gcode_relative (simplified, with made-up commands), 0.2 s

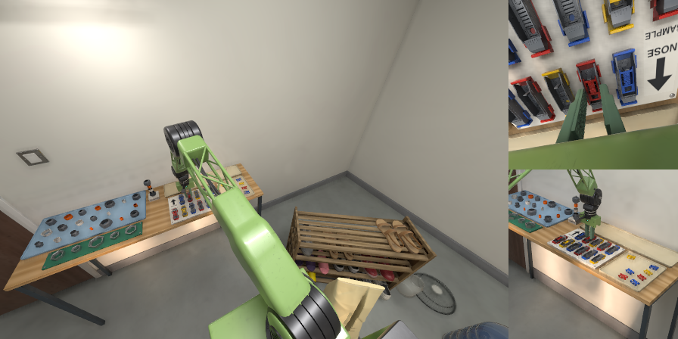R 999 188 27, 0 0 -100, 1 100 0, 23. Base. Camera 17 155 931, 71 -36 -61, -45 -89 0

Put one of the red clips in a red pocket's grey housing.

G91 G1 X0.4 Y-1.2 Z1.5 A0.0 B0.0 C0.0 S34.1
